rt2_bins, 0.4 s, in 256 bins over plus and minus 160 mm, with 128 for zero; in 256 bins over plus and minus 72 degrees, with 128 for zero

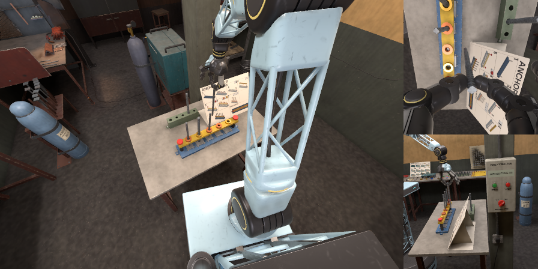R 690 -25 399, 7 2 -100, 95 29 7, 6, tips 0 -16 175, 30 96 176, 0 14 178, -30 95 176. Camera 11 189 929, 57 -12 -82, -20 -98 0

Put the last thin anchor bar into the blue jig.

0 95 107 111 128 128 128 255 128 128 128 128 128 128 128 128 128 128 128 128
